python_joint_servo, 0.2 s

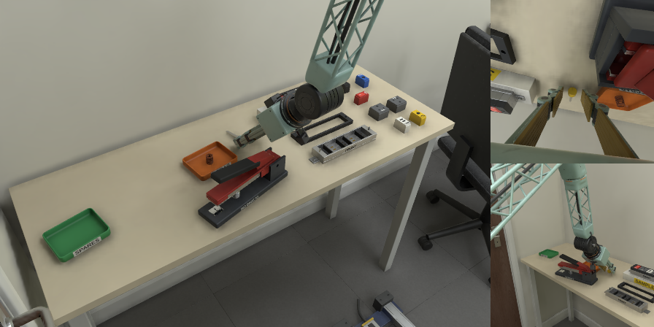R joints -22 60 107 13 -31 -4, 940 321 33, 67 14 -73, -21 98 0, 50. Torso joints 218. Base. Camera 68 878 842, 64 -40 -66, -53 -84 0
arm.servo_j([-0.379, 1.054, 1.865, 0.226, -0.539, -0.075])
arm.gripper.move(0.050)
torso.move(0.218)
base.move(0.000, 0.000, 0.000)

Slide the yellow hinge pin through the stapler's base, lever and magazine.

arm.servo_j([-0.377, 1.060, 1.859, 0.220, -0.542, -0.071])
